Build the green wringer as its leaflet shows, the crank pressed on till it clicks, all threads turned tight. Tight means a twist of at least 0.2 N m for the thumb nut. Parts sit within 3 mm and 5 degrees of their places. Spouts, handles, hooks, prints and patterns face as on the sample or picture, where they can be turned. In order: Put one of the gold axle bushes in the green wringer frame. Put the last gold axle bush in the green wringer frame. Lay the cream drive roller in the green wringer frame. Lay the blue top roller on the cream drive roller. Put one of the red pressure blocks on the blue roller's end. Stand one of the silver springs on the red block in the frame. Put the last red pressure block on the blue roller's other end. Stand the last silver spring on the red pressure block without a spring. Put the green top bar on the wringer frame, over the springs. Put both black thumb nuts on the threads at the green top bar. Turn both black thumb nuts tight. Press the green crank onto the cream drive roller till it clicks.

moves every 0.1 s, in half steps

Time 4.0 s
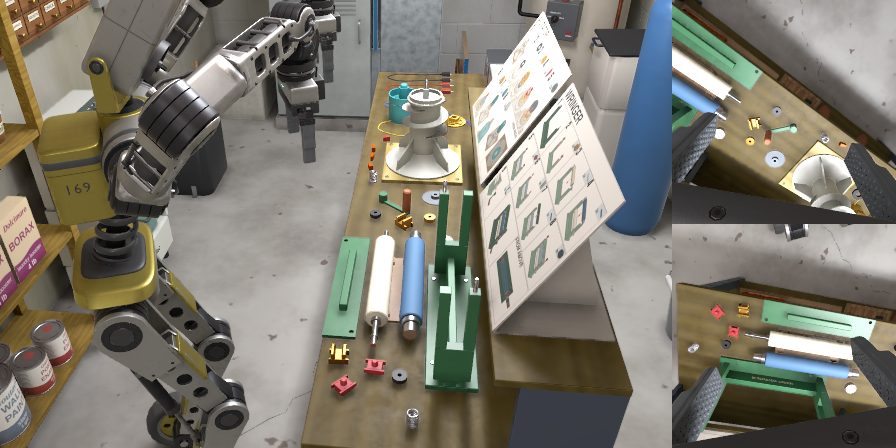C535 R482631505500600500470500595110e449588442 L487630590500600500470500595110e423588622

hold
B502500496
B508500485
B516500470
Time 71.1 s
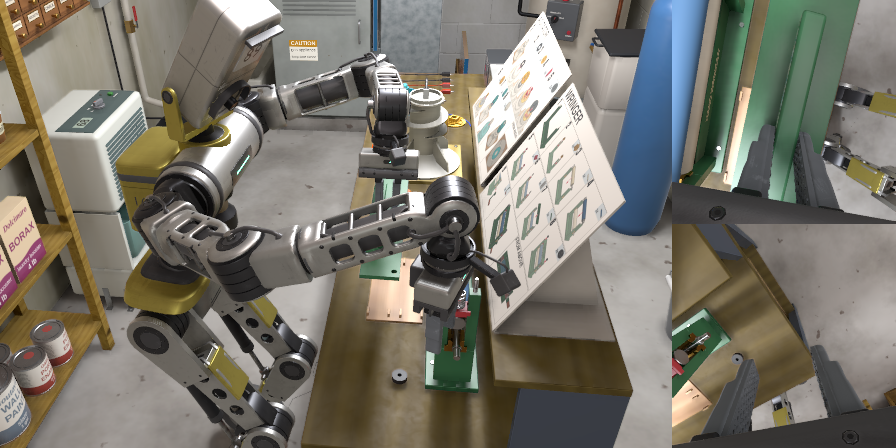C535 R535661414500600500456500410046e468632422 L523672508496597476401499512018e516634593

L597436462e497478440
L606450465e494486435
L606466472e493496430
L597482481e492502434
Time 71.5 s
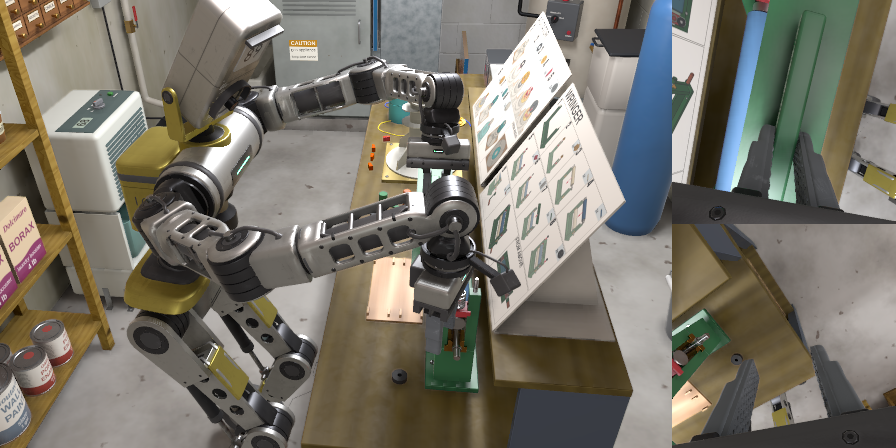C535 R535661414500600499456499410046e468632421 L545664501496597475401499512018e515632578

L575492489e489500444
L550496495e490500461
L526494498e492498479
L510492501e496500492
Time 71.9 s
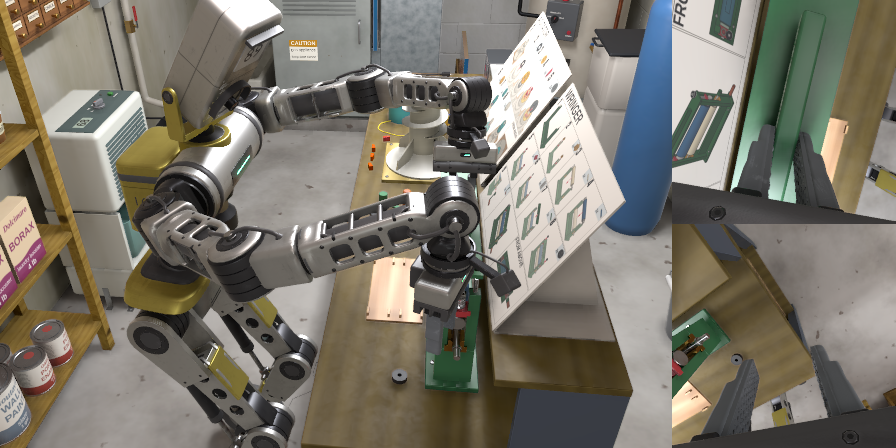C535 R535661414500600500456499410046e468632421 L554666499497597475401499511018e514633569

Le498496499
hold
hold
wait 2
L497486503
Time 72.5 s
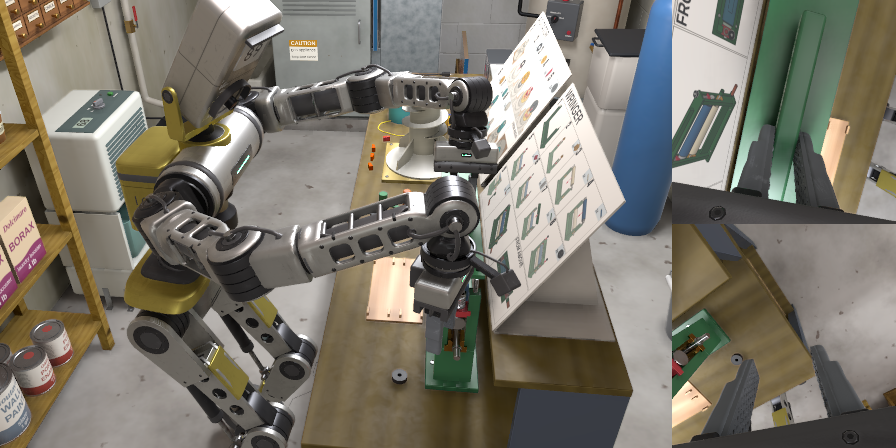C535 R535661414500600500456499410046e468632421 L554666499497597475401500511018e514633568

R496498501
hold
hold
hold
L497490503
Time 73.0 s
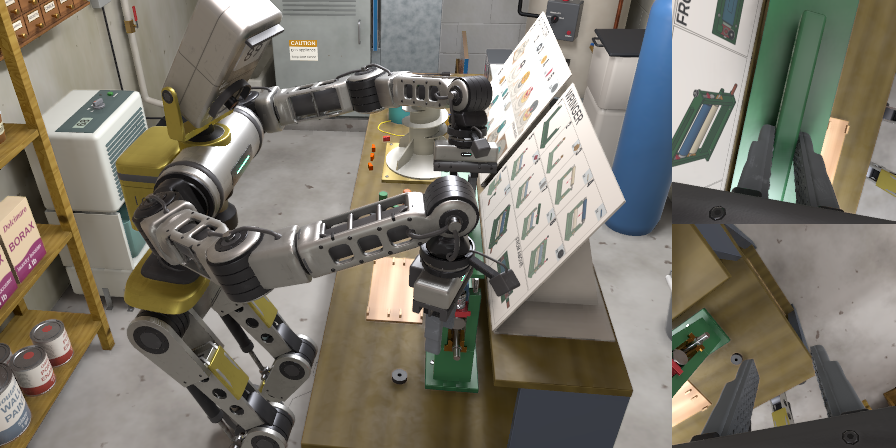C535 R535661414500600500456499410046e468632421 L554665500497597475401500511018e514632569

L497496503
L497500503
L497500501
L497500501
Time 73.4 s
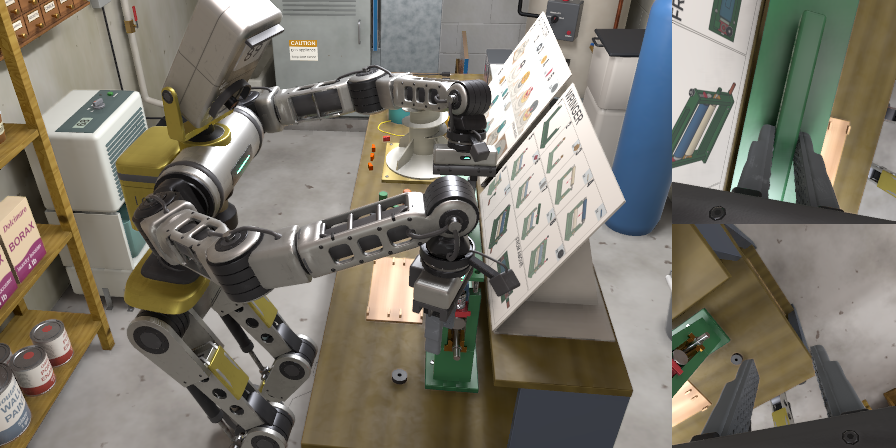C535 R535661414500600500456499410046e468632421 L554667500497597475401500511018e514633570

L497500501
L497500501
L497498501
L497498501
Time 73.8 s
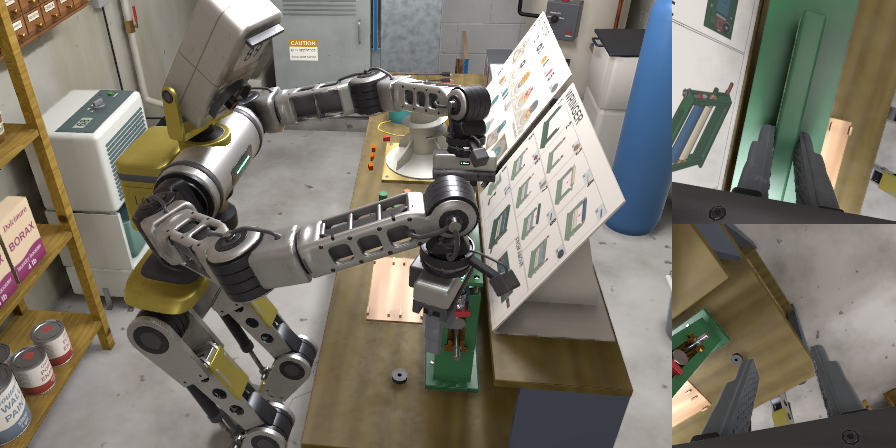C535 R535661414500600500456499410046e468632421 L554670500497597475401500511018e515635570

L497500501
L497500501
L497500503
L497500503
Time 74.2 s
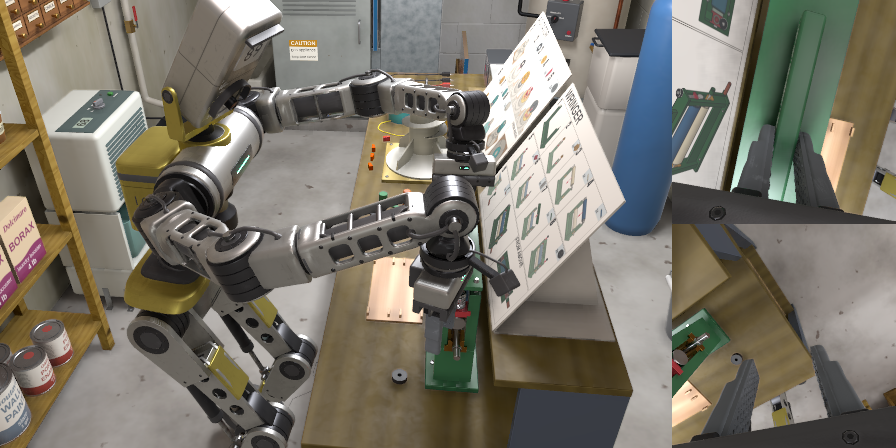C535 R535661414500600500456499410046e468632421 L554672500497597475401500511018e515636571

L497500501
L499498502
L499498502
L497498501
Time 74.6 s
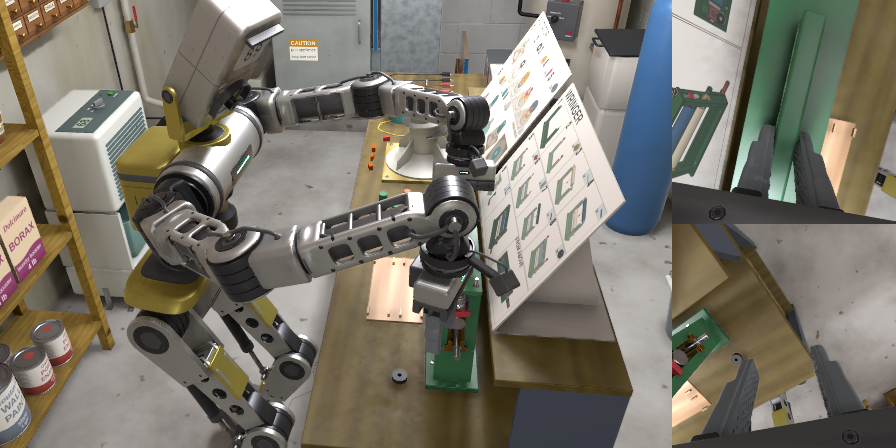C535 R535661414500600500456499410046e468632421 L554675500497597475401500511018e516637572

L497498501
hold
hold
hold
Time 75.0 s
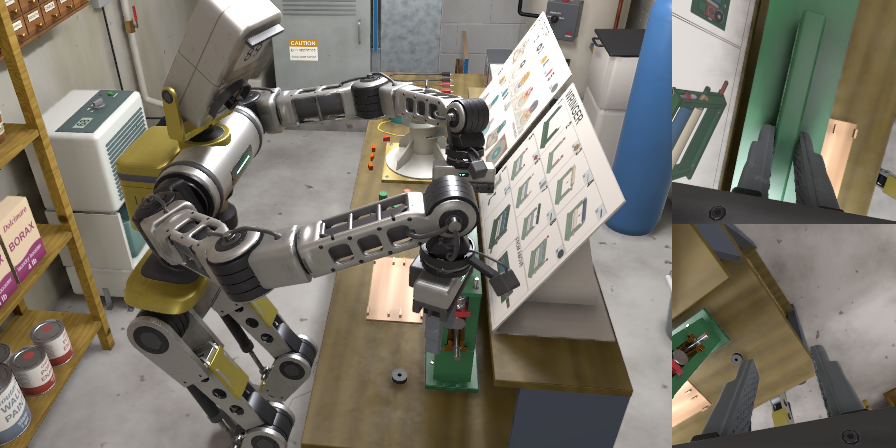C535 R535661414500600500456499410046e468632421 L554676500497597474401500511018e516638572

R493506508501510498504 L497488501500500500532
R487518519501524498500 L498498499
R478540535500546500500 L497496501
R474562548502566501500e464524469 L499498502
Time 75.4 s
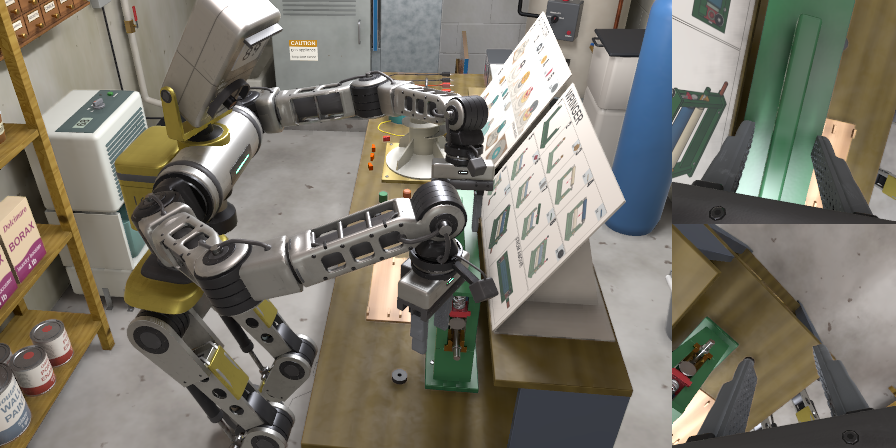C535 R532665418500600499440500420050e464635418 L554675500497597474401500511050e516638572

R472578560503582499500e464528469 L498478506
R469584568503592499500e466528474 L492462510
R474592574503598499500 L484456530502498501500e498472531
R480596573502602501500 L474462555504494501500e500472563
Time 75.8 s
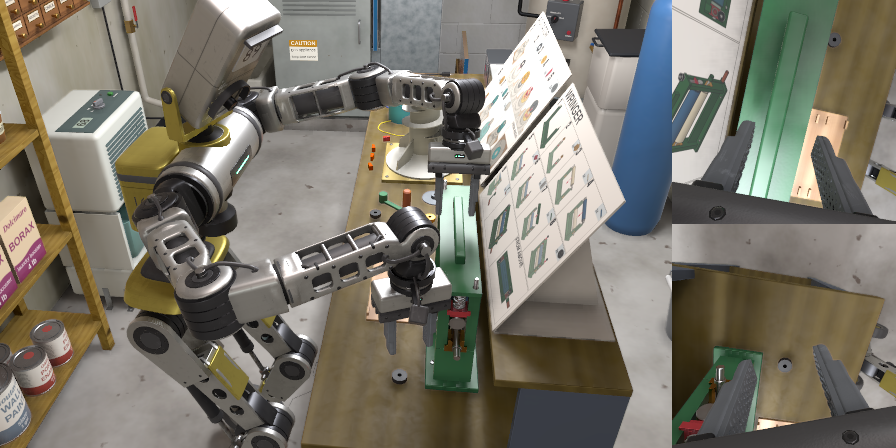C535 R526686434501600500402501482050e457641412 L552667504497597475400500510050e515634574

R486598573502604501500 L464480585504488501500
R491600573503604499500 L454502607505484504500
R497602573503604499500 L450522620506478506500
R502602570504602499500 L449536622506470508500
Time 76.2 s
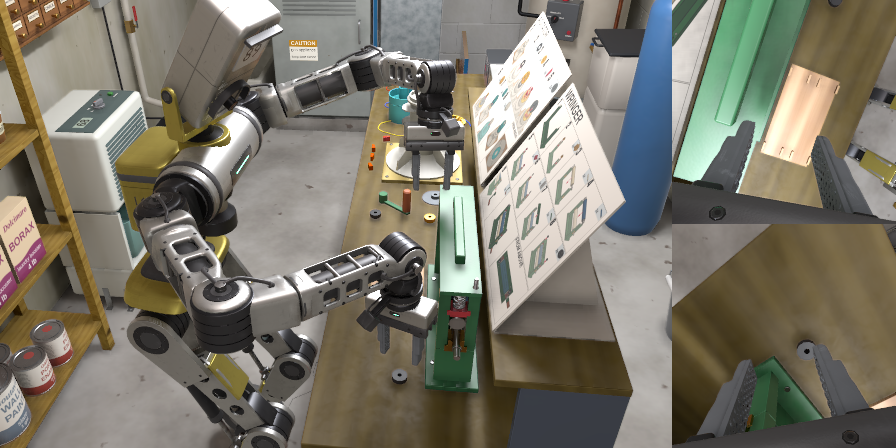C535 R524705448502600500412502548050e460648413 L543667524498597478400498498050e515633599

R502592564504592499500 L454552622508462509500
R503580554503580499500e532526519 L459562619508458509500
R504556539502558501500e526514517 L462570616510452509500
R503534524502536501500 L463578612509446511500
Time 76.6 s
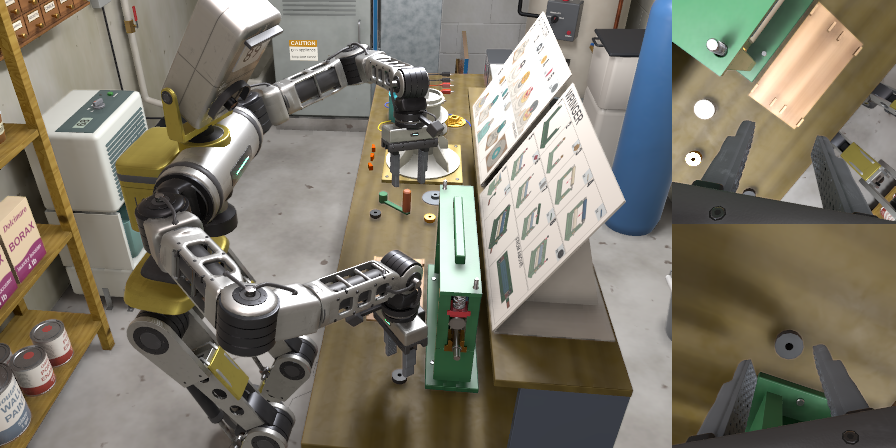C535 R525724460502600501455500589050e467654417 L533682553499599483408493463050e507639624

R503516511501518498500 L467584607510442509500
L468586603510440509500e439530577
L469588601510438508500
L471590602511438506500
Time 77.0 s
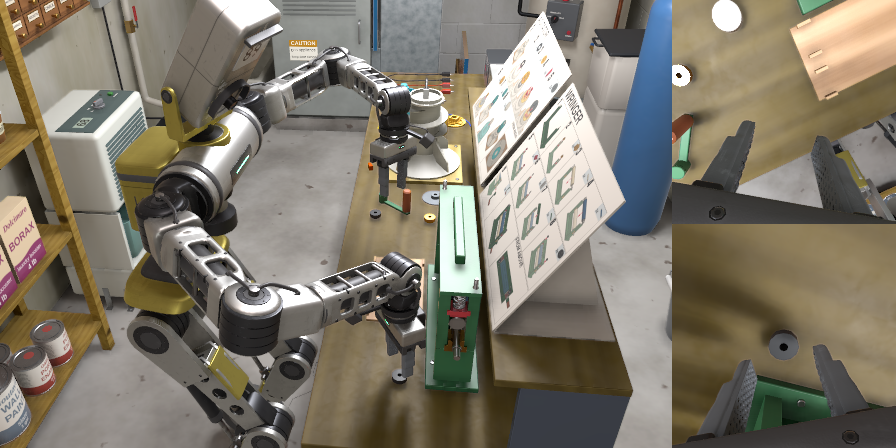C535 R525725461503600501460500592050e468654417 L526700575500599489434492425050e493647642

L471592602511436506500
L470590599511436504500
L471582589510442503500
L475570578510450501500
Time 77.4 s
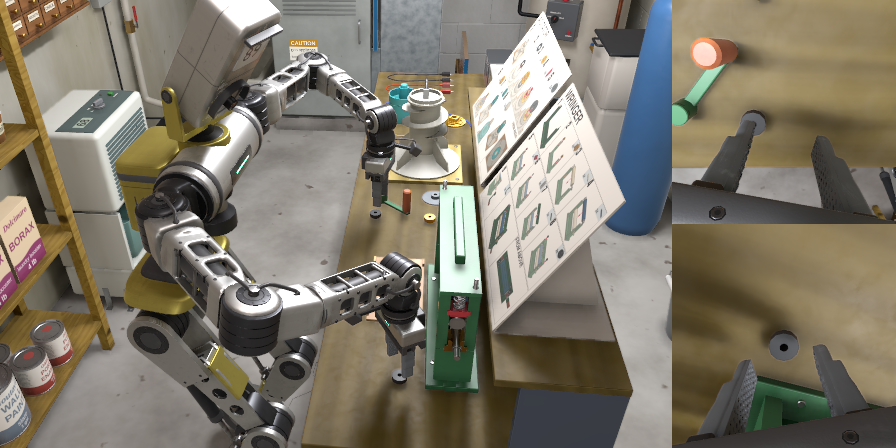C535 R525725461503600501460500592050e468654417 L520719595500600496474497404050e478653653

L481550557508464501500
L489530534504478499500
L495514515502488501500
L498504506
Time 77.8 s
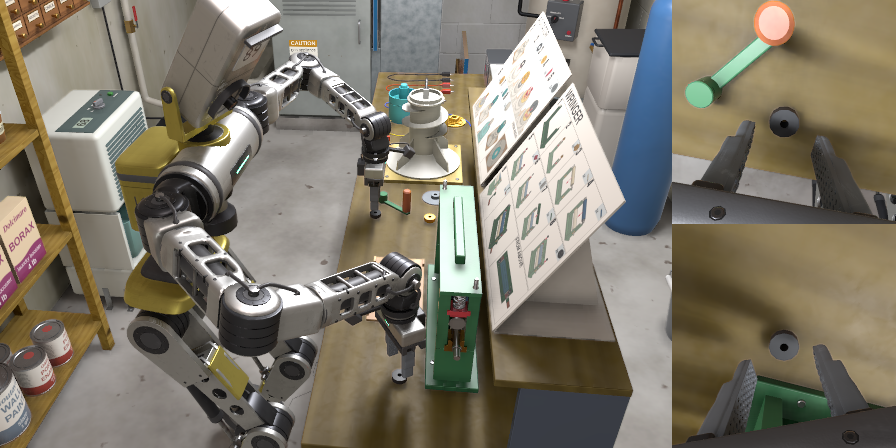C535 R525725461503600501460500591050e468654417 L518725602500600500489500401050e471655656

hold
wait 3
L501500498
R503500499 L503502499
L503502499
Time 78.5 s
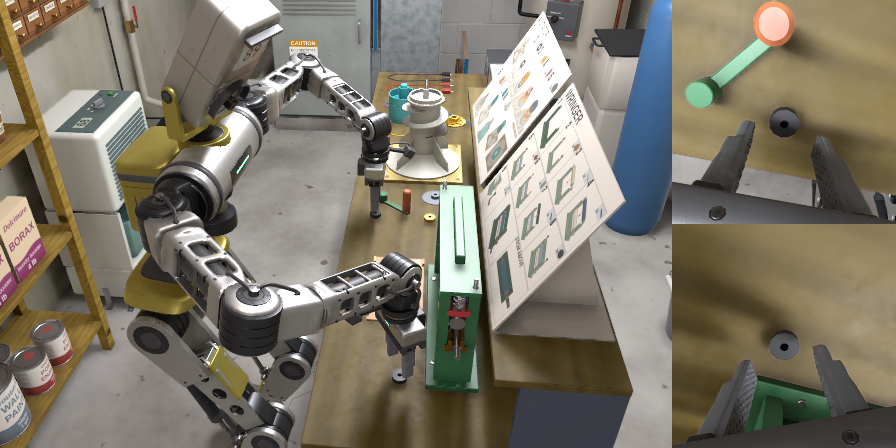C535 R525725461503600501460501591050e468654418 L518725602500600500489500401050e472655655

hold
hold
R499510502 L500508500
R499520502 L498518499
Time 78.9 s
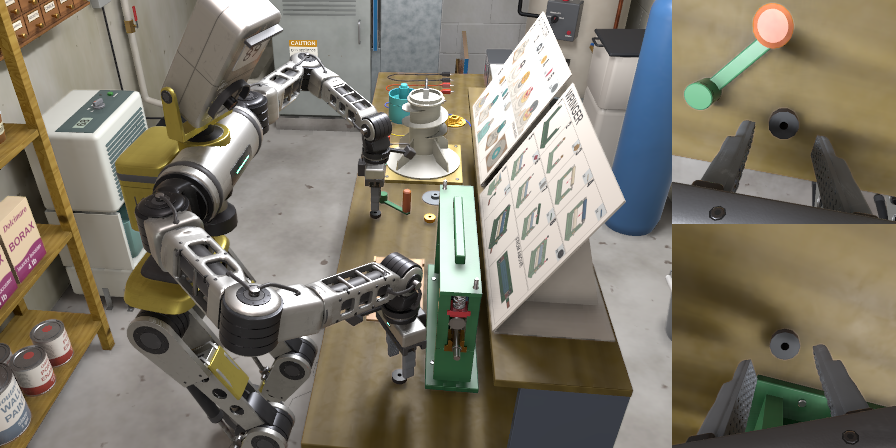C535 R526725461503600501460501591050e468655418 L518725602500600500489500401050e472655655

R500534500501500503500 L498532499
R498540499 L500542500
R497536501 L502536501
R500524500 L500524500
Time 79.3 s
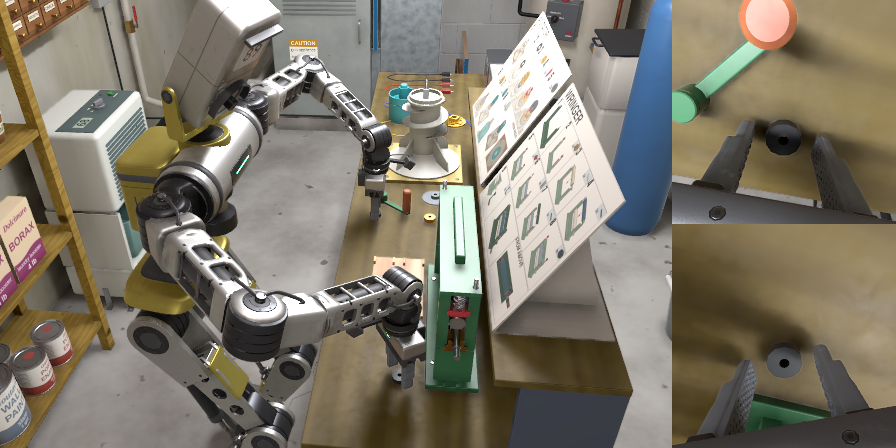C535 R525733461502600501460499591050e469658418 L518733602500600500489500401050e474656655

R500512500 L500510500501500498500
hold
L500500500
hold
R500500500500500500474 L500500500500500500474
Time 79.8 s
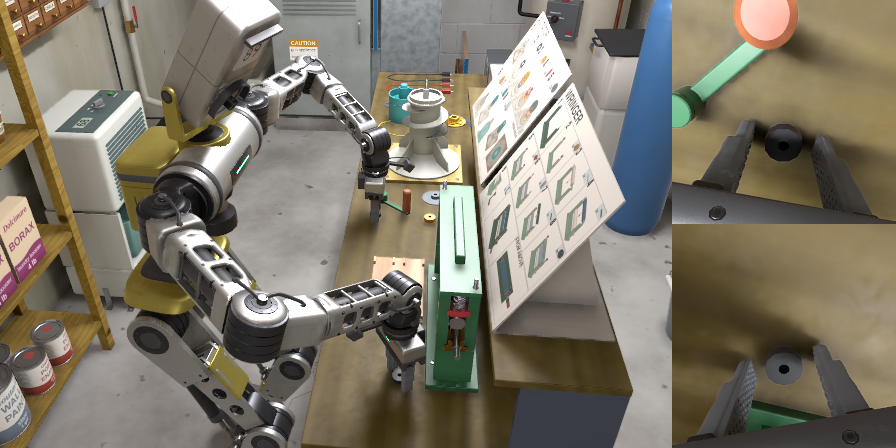C535 R525735461502600501460500591050e469659419 L518735602500600500489500401050e474657654

hold
hold
hold
R500498500
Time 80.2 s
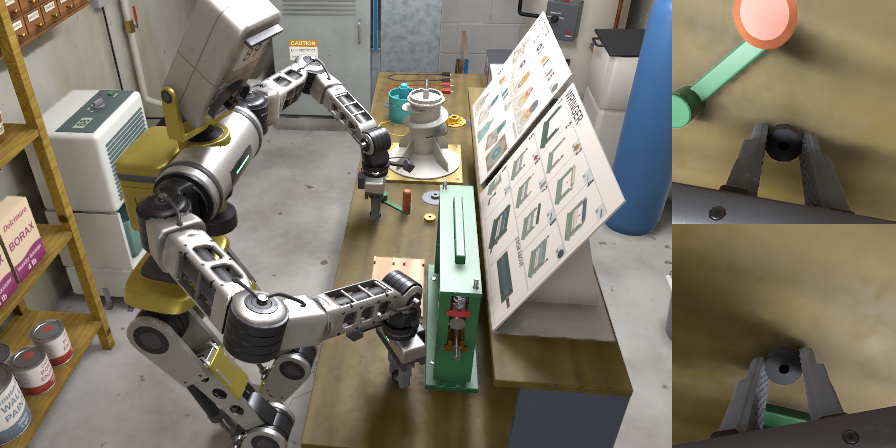C535 R525735461502600501460500591028e469659419 L518735602500600500489500401028e474657654

R500496500 L500498500
R500490500 L500492500
R496474501500494500500 L497476495500496500500
R490452499500486500500 L496460486500492500500
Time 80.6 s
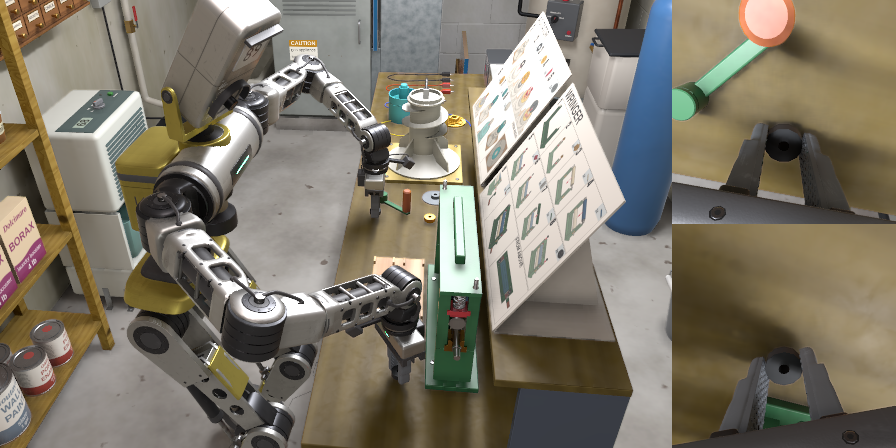C535 R525731461502600501457500590028e469658418 L518731601500600500491500400028e474656655

R478422495498470499500 L496434473500482500500
R471398493498452499500 L497412459500470500500
R469378492499434502500 L498396442499460502500
R476370490499420502500e475446487 L503388432499452502500e554466469
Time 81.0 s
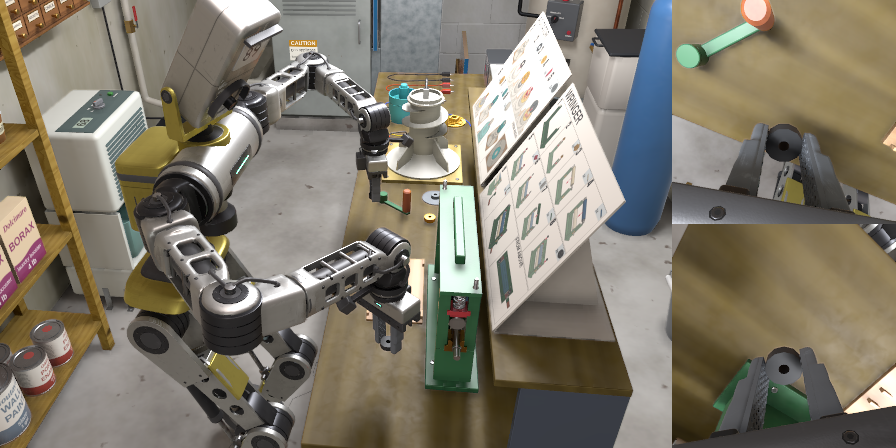C535 R519707460502600501425500566028e463650414 L517712591500600500515500401028e477654653

R495368490499410502500e490446499 L514388427500450500500e566454459
R516370489499402502500e510452514 L522390425500448500500
R545382492499396502500e532458530 L536398423499446502500
R570398493500394500500e551462544 L548404419499444502500
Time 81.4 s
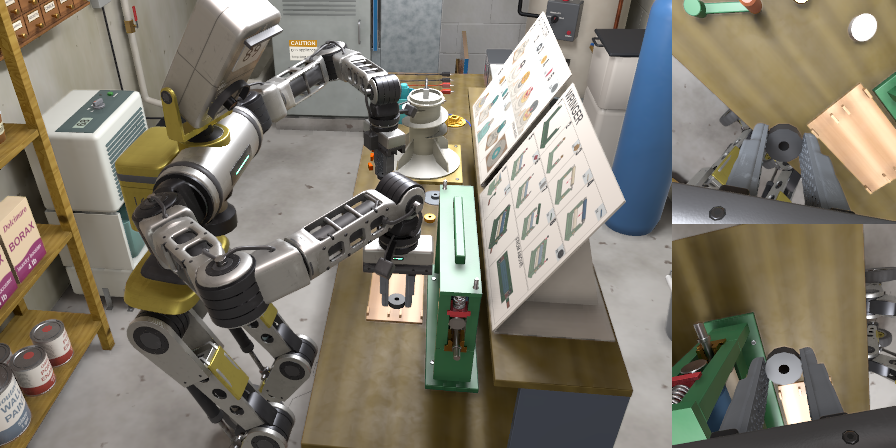C535 R525681458500600502400500499028e464639416 L523688575500600500552500415028e492643642

R591420498500398500500e568468562 L559416416500440500500
R604438503500402500500e577474580 L565426416500438500500
R605460507499416497500e574480587 L570442420500440500500
R596476508499430497500 L572456422499440497500
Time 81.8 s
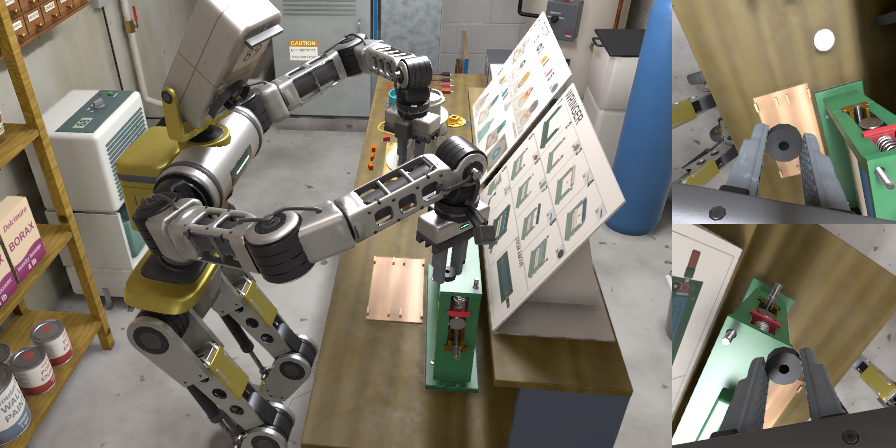C535 R546668459498600502423500437028e479633432 L537673557499600501584501446028e506633623

R578488507499446497500 L571466424499440497500
R557496506501462498500 L570474426501440498500
R535500503501478498500 L558482437500450500500
R515502501 L541490459499464497500
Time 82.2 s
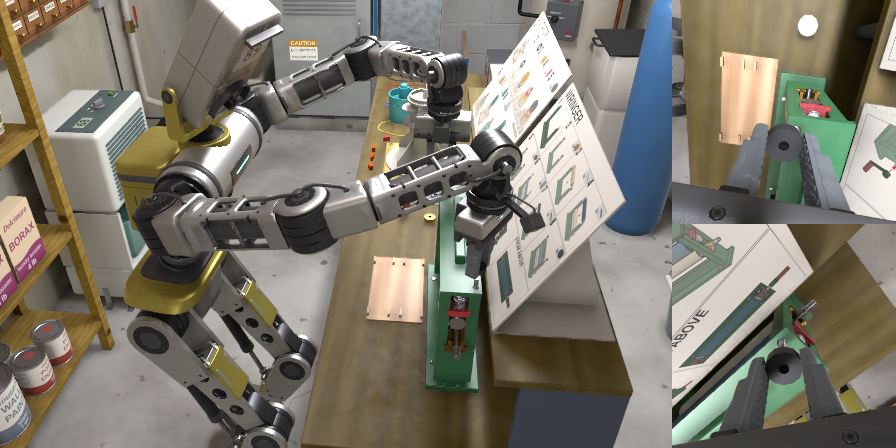C535 R556667460498600502440501420028e488632448 L550668542499600500599501483028e512628603

R502502501498498499500 L523498480499480497500
hold
L503502499
L502500501500500500500
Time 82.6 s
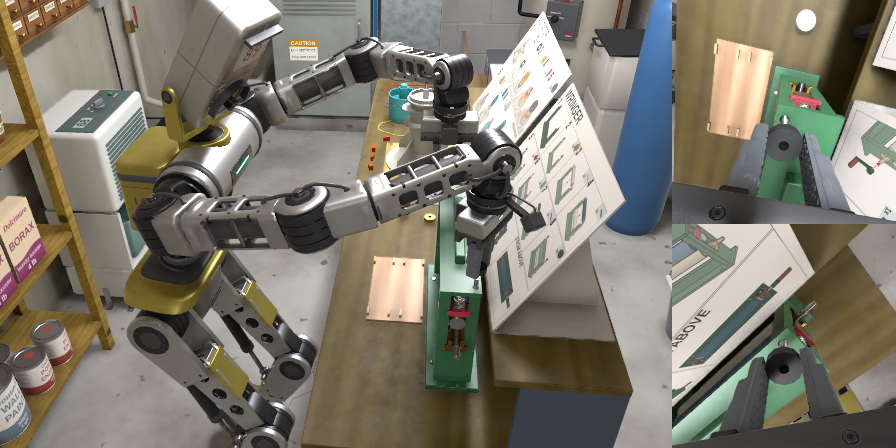C535 R556667460498600502441500419028e489632448 L552668540500600500599500489028e513627599

L500500500
R500504500 L499504502
R500508500 L501508503
R502510501 L501510503
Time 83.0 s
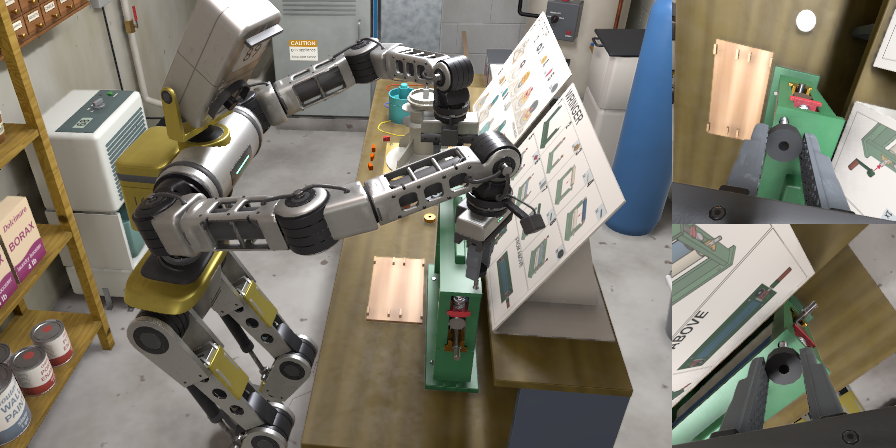C535 R556668460498600502441500420028e489633448 L553669541500600500599500489028e513628599

R502512501 L499512502
R500512500 L499512502
R498510499 L502510501
R500510500 L500510500
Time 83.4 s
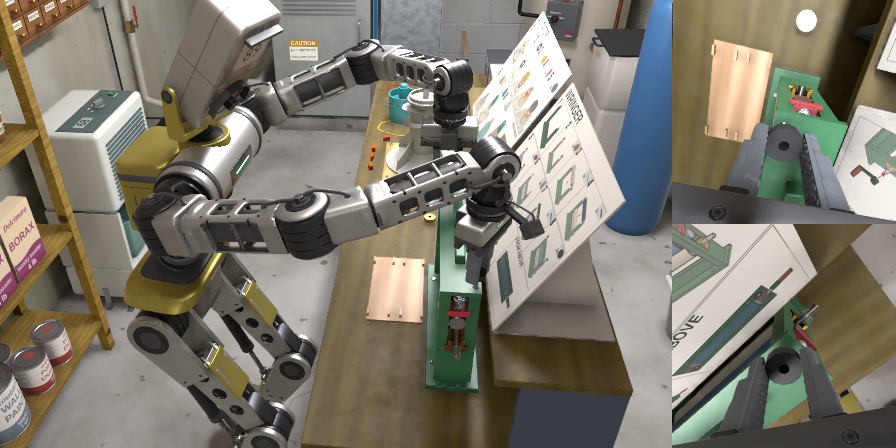C535 R556671460498600502441500420028e489634447 L553671541500600500599500489028e513629600

R500512500 L500512500
R500512500 L500512500
R500512500 L500512500
R500512500 L500512500
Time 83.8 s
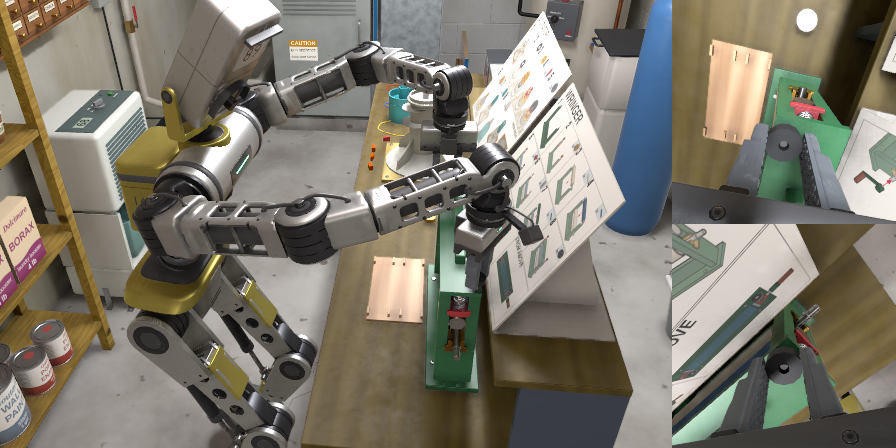C535 R556673460498600502441500420028e488636446 L553673541500600500599500489028e514630601

R500510500 L500510500
L500506500
hold
hold
R500502500500514500500 L500502500500514500500
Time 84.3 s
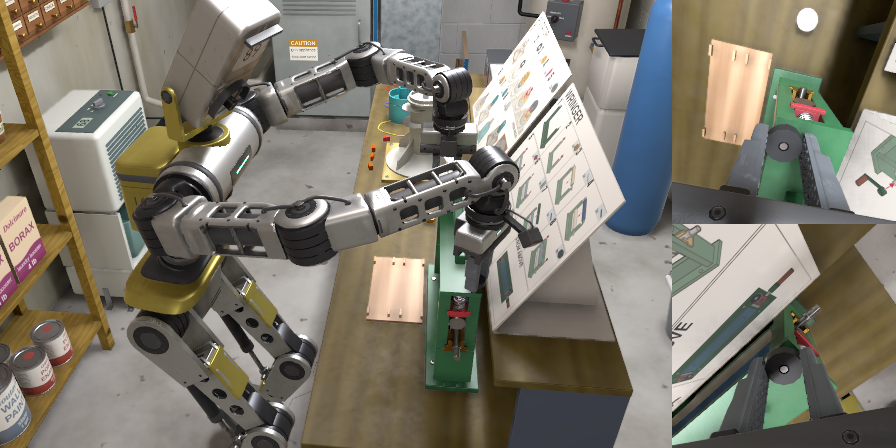C535 R556674460498600502440500420028e488636445 L553675541500600500599500488028e514631601

R500502500500534500500 L500502500500534500500
R500502500500566500500e497496495 L500504500500570500500
R500502500500594500500 L500504500500602500500
R502502501500610500500 L500504500500616500500
